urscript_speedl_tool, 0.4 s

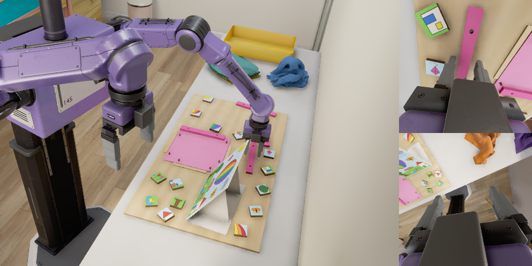R -103 526 606, 0 100 0, -53 0 -85, 94. L 265 941 1102, 0 100 0, -98 0 21, 39. Base. Camera 1781, 4 62 78, 100 -7 0

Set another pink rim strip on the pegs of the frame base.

speedl(in_tool([0.000, 0.000, 0.000, 0.00, 0.00, 0.00]), a=5) # right
rq_move(0) # right
speedl(in_tool([0.000, -0.001, 0.028, 0.00, 0.00, 0.00]), a=5) # left
rq_move(148) # left
set_base([0.000, 0.000, 0.000])
